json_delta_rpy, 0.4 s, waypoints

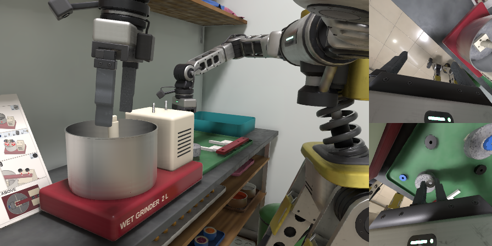R 402 -274 114, 0 0 -100, 53 -85 0, 21. L 421 330 280, 10 1 -100, 10 -100 0, 110. Base. Camera 266 736 348, 13 -97 -20, -99 -13 3

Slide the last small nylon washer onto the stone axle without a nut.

{"right": {"position": {"x": -43.2, "y": -3.0, "z": -1.8}, "rotation": {"roll": -0.3, "pitch": 0.4, "yaw": 7.7}, "grip": 0.00}, "left": {"position": {"x": 0.2, "y": 0.1, "z": 0.0}, "rotation": {"roll": 0.1, "pitch": 0.0, "yaw": 0.0}}, "base": {"forward": 0.0, "left": 0.1, "turn_left": 0.0}}
